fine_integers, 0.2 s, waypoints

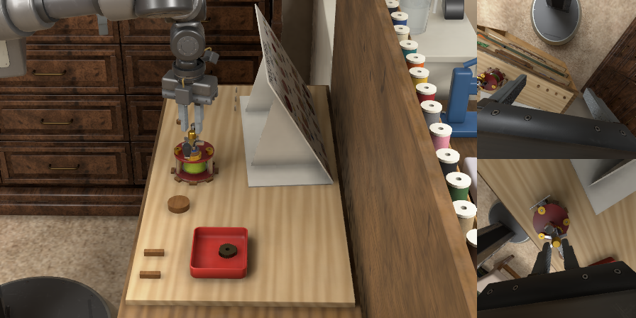R 465 -240 1015, 0 0 -100, 85 -52 0, 22. L 307 77 1149, 0 0 -100, 0 100 0, 110. Base. Camera 243 -1721 1912, 18 82 -55, 98 -22 -1
46529,-24028,101531,27405,15298,-30,2195,30730,7685,114888,-11,31414,-3,11000,0,0,0

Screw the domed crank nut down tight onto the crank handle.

46544,-24036,100914,22605,21770,-18,2195,30803,7732,114917,-14,31411,-4,11000,4,0,1
